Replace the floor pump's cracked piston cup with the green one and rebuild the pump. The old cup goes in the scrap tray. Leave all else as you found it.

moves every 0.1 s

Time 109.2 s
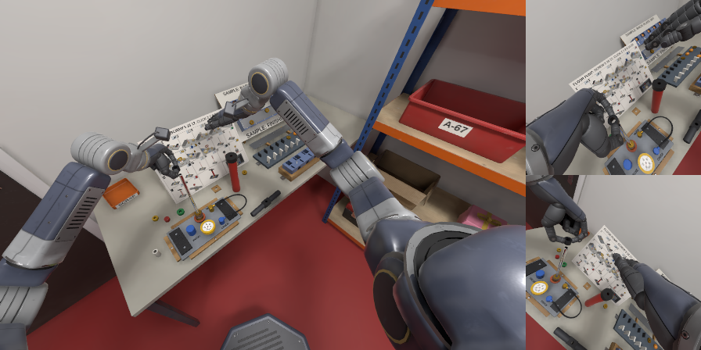C548 R472595373499600500418499557028t555604575i526641601m504654602r482645597l460623586e551587328 L428608354532594512536500407007t518469607i519439608m507455563r490458556l478458551e386597262

L461495483500497500500e488503478
R499500498 L457517482500496500500e492516468
L462531484500496500500e499522467
L471542487500496500500e505526469
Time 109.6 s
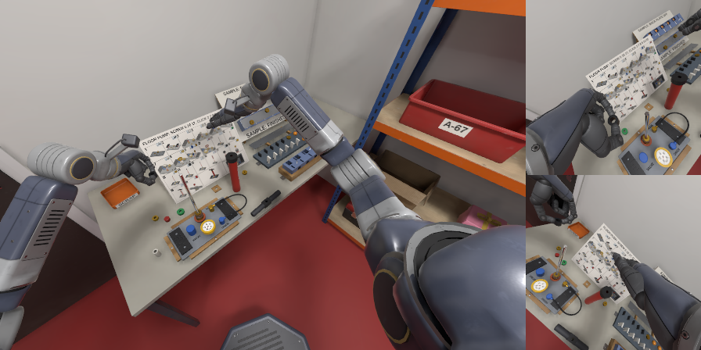C548 R473594373500600500418500557028t555604575i526641601m504654602r482645597l460623586e551586329 L413611348531594514540500408007t518469607i519439608m507455563r490458556l478458551e383602250

L477547490500496500500e510527472
L481549491500496500500e513526475
L482549491500496500500e515523477
L483550491500496500500e516521480
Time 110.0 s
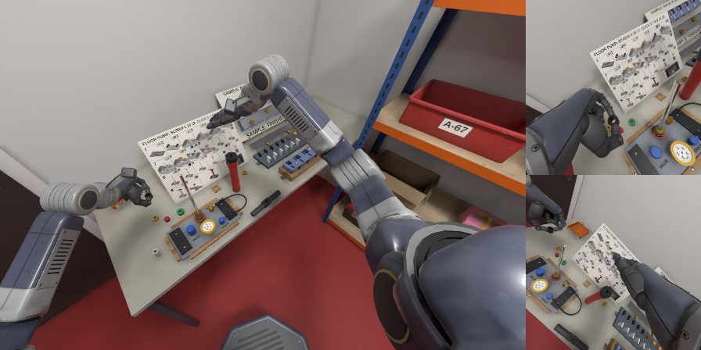C548 R473594373500600500418500558028t555604575i526641601m504654602r482645597l460623586e551586328 L402634343531594516546500411007t518469607i519439608m507455563r490458556l478458551e389613238

L483550491500496501500e516519482
L482550492500495501500e516517485
L482549492500495500500e516514487
L485550492500496500500e515512490
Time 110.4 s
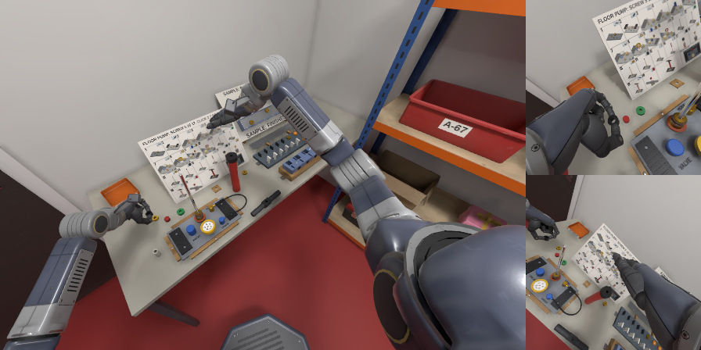C548 R473594373500600500418500557028t555604575i526641601m504654602r482645597l460623586e551587329 L394657340530594517552499414007t518469607i519439608m507455563r490458556l478458551e396621230

L488550493500497501500e513511494
L492548496e511508499
L495544497e508505502
L498534498
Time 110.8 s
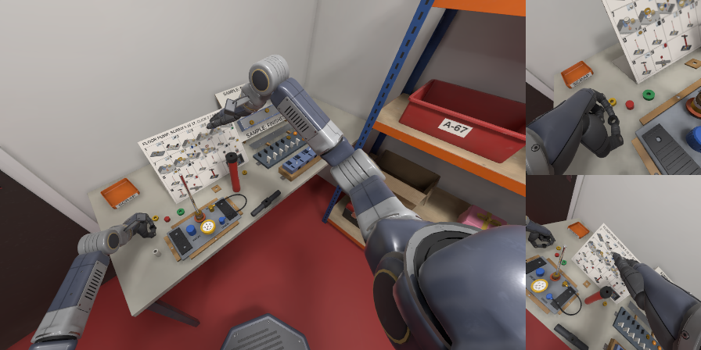C548 R473594373500600500418500558028t555604575i526641601m504654602r482645597l460623586e551586329 L390678338529594518554500416007t518469607i519439608m507455563r490458556l478458551e401624229

L500524499
L501516499501499500500
R501499499 L501510499
L501505499
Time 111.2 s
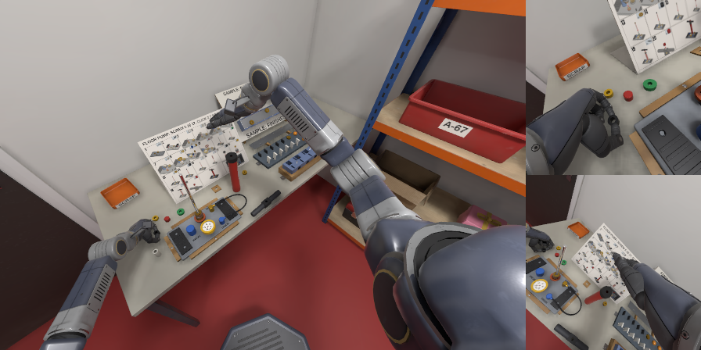C548 R473594373500600500418500558028t555604575i526641601m504654602r482645597l460623586e551586329 L390686338529594519554500416007t518469607i519439608m507455563r490458556l478458551e403626230

hold
hold
Rt503498501i500502498
Rt519481511i500493506m501493506r500492508l500499501
Rt522452530i498480517m501482515r502451523l502482513
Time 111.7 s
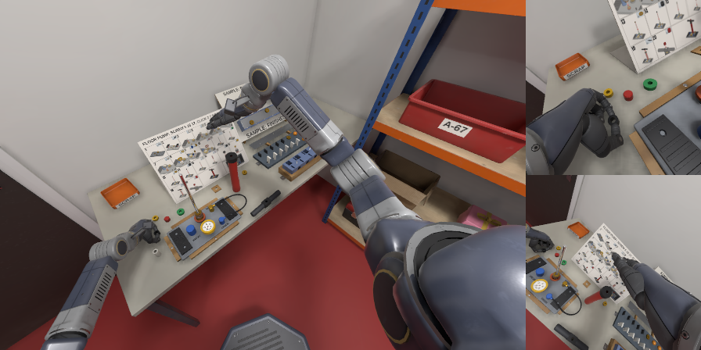C548 R473594374500600500418500557031t560600577i526640601m504652603r482643599l460622586e551586329 L389687338529594519554500416007t518469607i519439608m507455563r490458556l478458551e403626230

Rt501424544i498473520m502466520r506408504l511440515
Rt457409540i498475516m501464517r507409465l517421486
Rt444427522i499482509m501474509r505445447l514438462
Rt457456505m500485503l511475460
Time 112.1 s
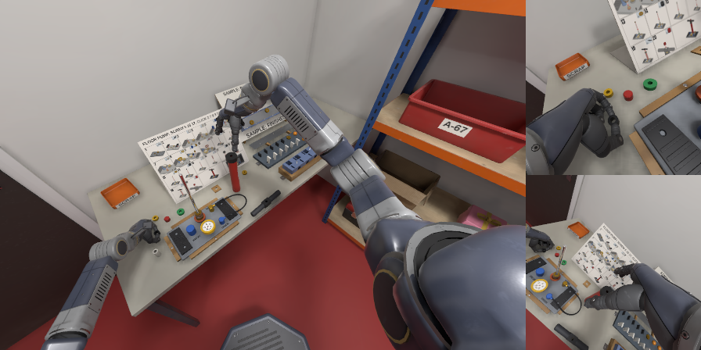C548 R473594374500600500418500558090t539507626i524610623m506613625r489542580l474542580e551586329 L389687338529594519554500416007t518469607i519439608m507455563r490458556l478458551e403626230

Rt480480497l506497481
Rr500500496l502500494
Rt493497499l501500498
Lt500495498i500506498
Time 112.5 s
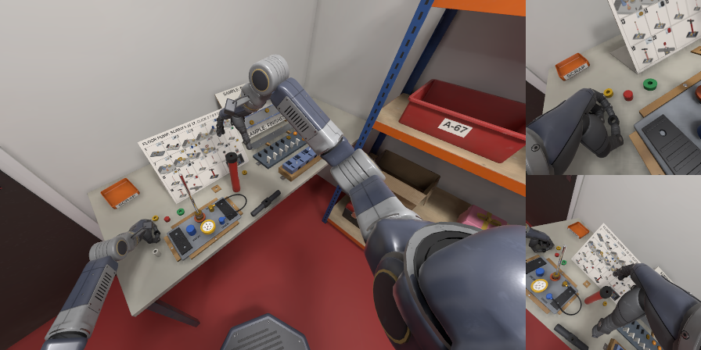C548 R473594374500600500418500557096t519488623i524606624m506607625r490540566l479539560e551586329 L389687338529594519554500416007t518469607i519439608m507455563r490458556l478458551e403626230

Lt499500500i500501500
Lt500502500i500499500
Lt500504501i500497500
Lt500504500i500496500
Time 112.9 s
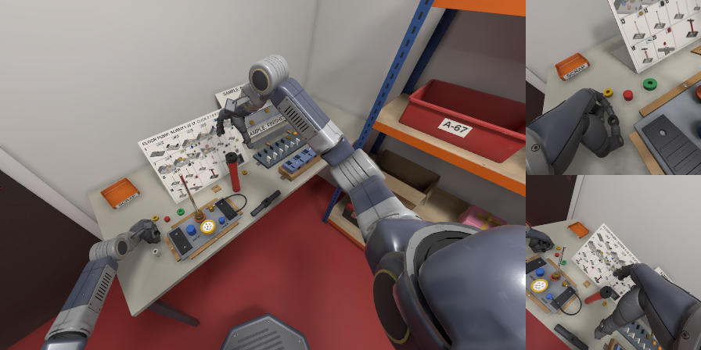C548 R473594374500600500418500557096t515487623i524606624m506607625r490540566l479539560e551586329 L389687338529594519554500416010t518471607i519438609m507455563r490458556l478458551e403626230

Lt499508500i499491499m500501503r500501502l500501501
Lt499505500m500501506r500503503l501502505
Lt499503499i499494499r500502506l500501504
Li499498500m500500506l501502504
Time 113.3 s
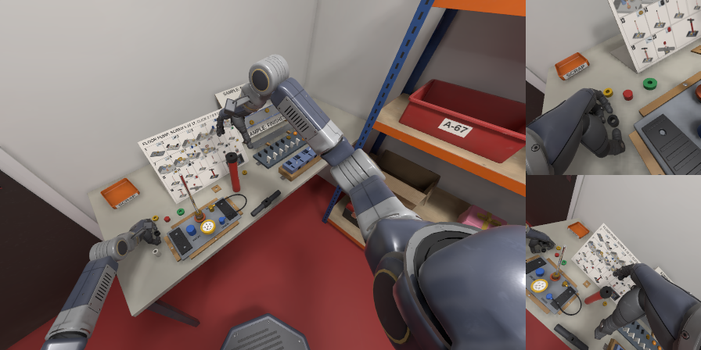C548 R473594373500600500418500557096t515487623i524606624m506607625r490540566l479539560e551586329 L390687338529594519554500416020t517478607i518429608m507456568r490460559l478460554e403626230

Lm500500506r500500503l500501504
Lr500500502l501501504
Lr500500502
L500498500r500500502
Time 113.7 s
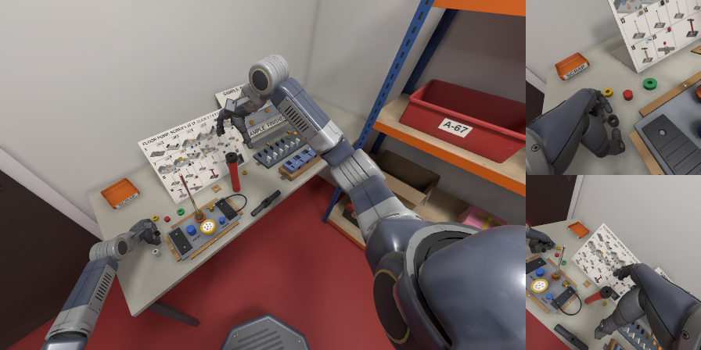C548 R473594373500600500418500557096t515487623i524606624m506607625r490540566l479539560e551586329 L390687338529594519554500416020t517477606i517429608m507456573r490460563l479461558e403626230

L500497500m500500501r500500502l500500501
L501492499r500500502
L501481499
L505471501500501500500
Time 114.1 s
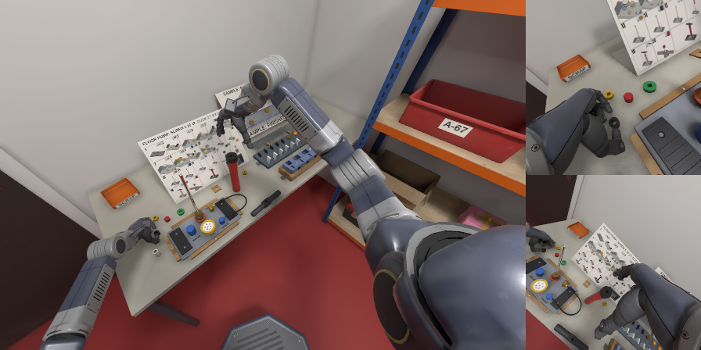C548 R473594373500600500418500557096t515487623i524606624m506607625r490540566l479539560e551586329 L390683338529594519554500416020t517477606i517429608m507456574r490460565l478461559e403626229

L512463504500502500500e491494502
L523465509500505500500
L534475514500509500500
L542484517500512500500
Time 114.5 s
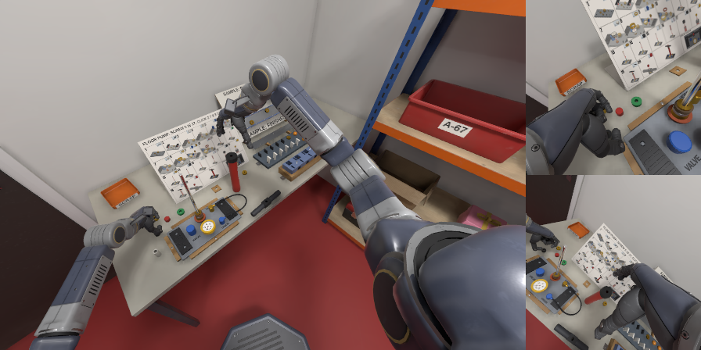C548 R473594374500600500418500557096t515487623i524606624m506607625r490540566l479539560e551586329 L399669343530594517548500412020t517477606i517429608m507456574r490460566l478461559e400624232

L545489518500513500500
L543496517500510500500e498494523
L538503514e503497520
L531506510e507501516
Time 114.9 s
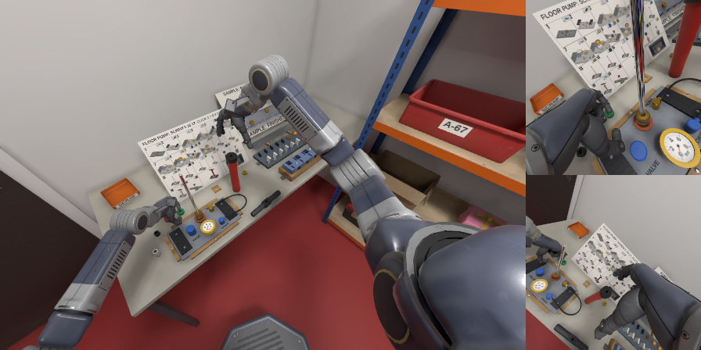C548 R473594373500600500418500557096t515487623i524606624m506607625r490540566l479539560e551586328 L417668350532594512535500406020t517477606i517429608m507456574r490460566l478461559e399622241

L523507507
L514505504
hold
hold
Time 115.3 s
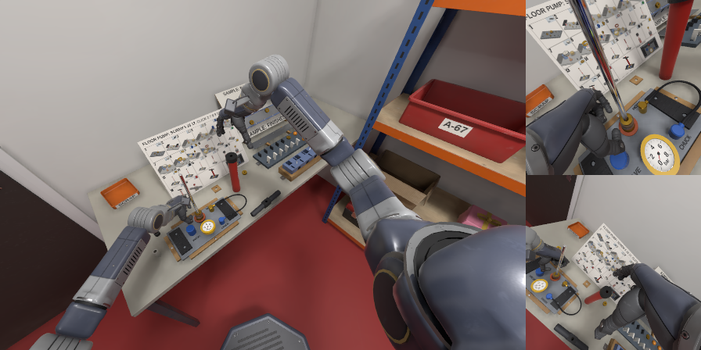C548 R473594373500600500418500558096t515487623i524606624m506607625r490540566l479539560e551586328 L424670352532594512535500406020t517477606i517429608m507456574r490460566l478461559e402623244

hold
hold
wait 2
L501498498
L501498497
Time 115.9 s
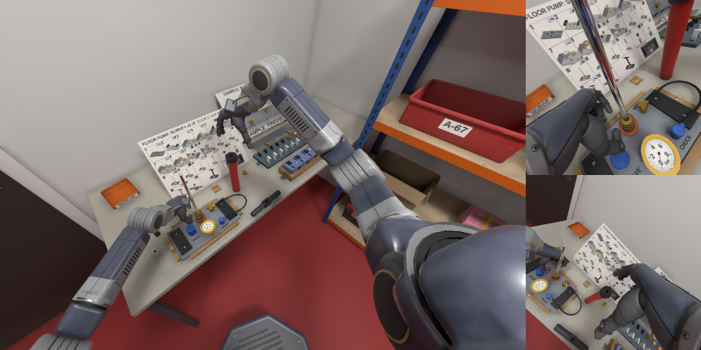C548 R473594373500600500418500558096t515487623i524606624m506607625r490540566l479539560e551586328 L424670352532594512535500406020t517477606i517429608m507456574r490460566l478461559e402623243

hold
L500499499
hold
hold
L505501501
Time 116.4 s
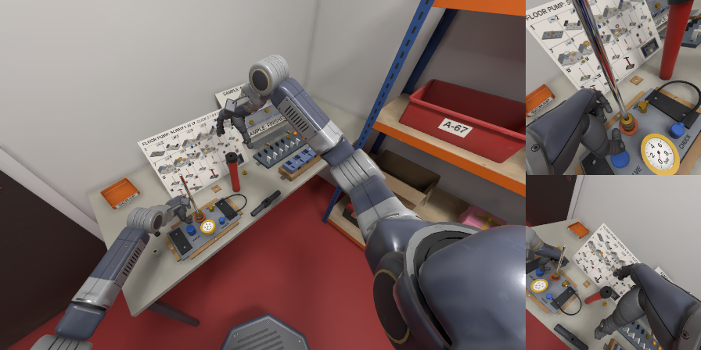C548 R473594373500600500418500557096t515487623i524606624m506607625r490540566l479539560e551586328 L424670352532594512535500406020t517477606i517429608m507456574r490460566l478461559e402623243

L511503504
L513504504
L512505504
L508506503
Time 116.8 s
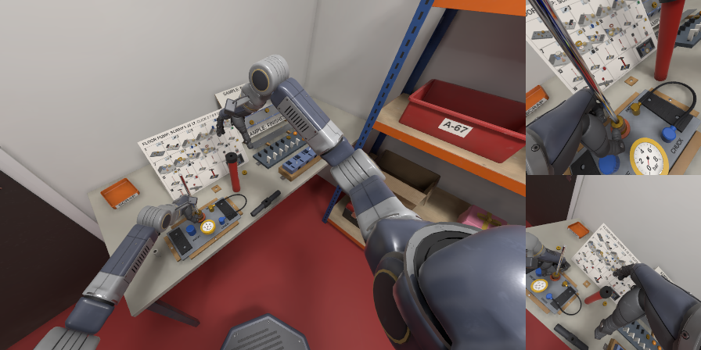C548 R473594373500600500418500558096t515487623i524606624m506607625r490540566l479539560e551586328 L429672354532594512535500406020t517477606i517429608m507456574r490460566l478461559e404623246

L505506501
L503504500
hold
hold
Lt500499500i500502500
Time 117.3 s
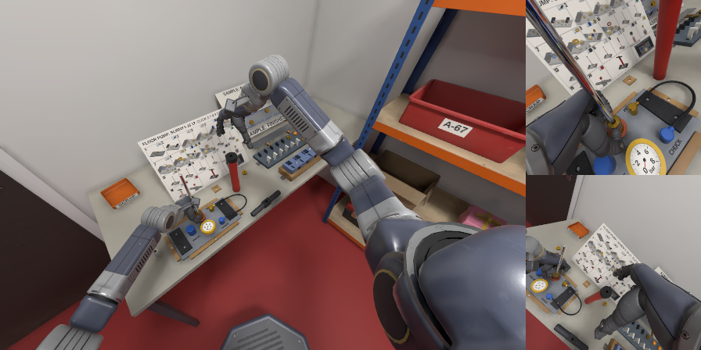C548 R473594373500600500418500557096t515487623i524606624m506607625r490540566l479539560e551586328 L430674355532594512535500406020t517477606i517429608m507456574r490460566l478461559e404623247

Lt500495500i500505500
Li500505500
Li500505500
Li501505500
